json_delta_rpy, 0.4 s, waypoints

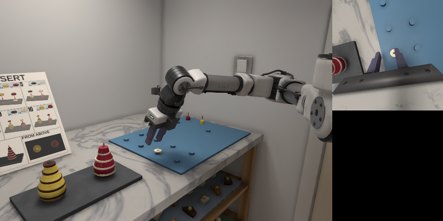R 718 55 66, 44 3 -90, 5 -100 -1, 38. Base. Camera 174 530 352, 70 -67 -25, -69 -72 2

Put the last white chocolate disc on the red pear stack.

{"arm": {"position": {"x": 0.9, "y": -17.2, "z": -25.9}, "rotation": {"roll": -0.1, "pitch": 0.0, "yaw": 0.0}}}
